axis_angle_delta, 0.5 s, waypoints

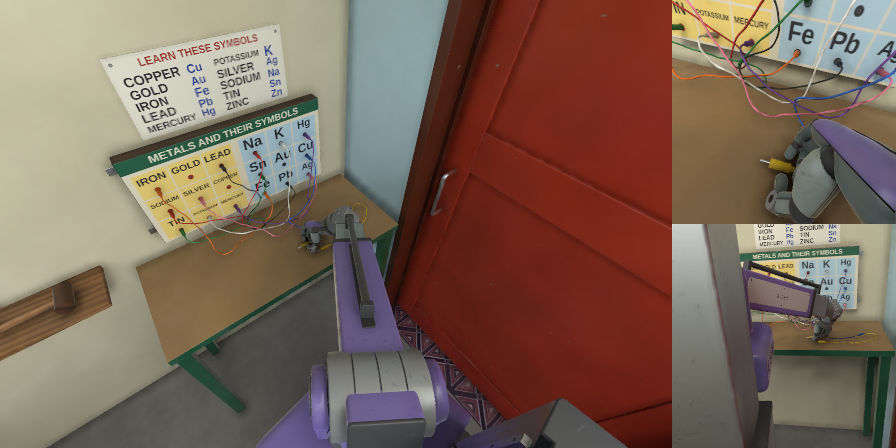R 567 -267 -4, 5 45 -89, 97 -25 -7, 7, tips 17 29 104, 19 65 103, 6 36 87, -8 31 78, -18 32 70. Base. Camera 12 116 855, 48 -46 -74, -69 -72 0

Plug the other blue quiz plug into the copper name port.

position: -0.2 0.0 -0.6; rotation: -0.31 0.95 0.00 0.3; gripper: 0.1; thumb: 0.0 0.5 0.1; index: 0.0 -0.3 0.1; middle: 0.0 0.0 0.0; ring: 0.0 0.0 -0.1; little: 0.0 0.0 0.0
